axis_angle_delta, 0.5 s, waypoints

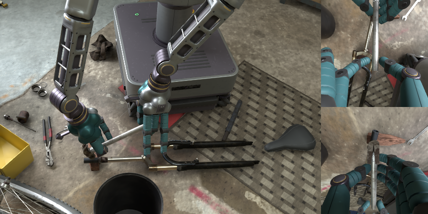R 518 -411 151, -6 32 -94, -98 -17 1, 16, tips 0 -25 232, 37 21 234, 0 20 234, -37 19 234. L 493 -229 215, 4 -21 -98, -99 -17 0, 27, tips 0 29 232, 37 -142 224, 0 -27 234, -37 -142 224. Camera 1372 -420 1402, -62 18 -76, 20 98 7

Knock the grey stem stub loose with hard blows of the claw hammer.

right position: 0.0 0.0 0.1; rotation: 1.00 0.08 0.03 0.2; gripper: 0.1; thumb: 0.0 1.7 -0.6; index: 0.0 -0.7 -0.2; middle: 0.0 -1.3 -0.5; ring: 0.0 -0.9 -0.4
left position: 0.0 0.2 -0.4; gripper: 1.9; thumb: 0.0 -0.3 0.0; index: 0.0 -2.2 -1.8; middle: 0.0 0.5 0.0; ring: 0.0 -2.2 -1.8
